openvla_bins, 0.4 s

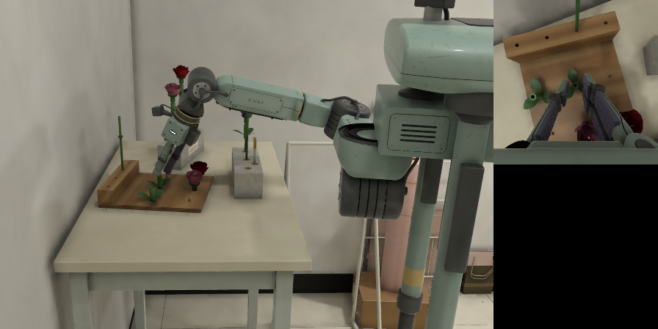R -216 5 1387, -45 79 43, 33 -30 90, 24. Base. Camera 531, 2 -95 -32

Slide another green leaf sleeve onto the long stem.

122 140 133 128 128 128 51 128 128 128
